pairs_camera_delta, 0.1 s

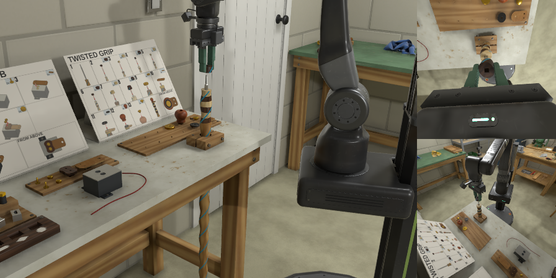R -5 -223 1470, -2 93 38, 60 -29 75, 30. Base. Camera 600, 2 -93 -37

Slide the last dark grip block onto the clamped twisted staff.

position x=-1 y=+10 z=+3 rotation rx=+0.0 ry=-0.1 rz=+0.0 grip=-30 | base forward=+0 left=+0 turn_left=+0.0
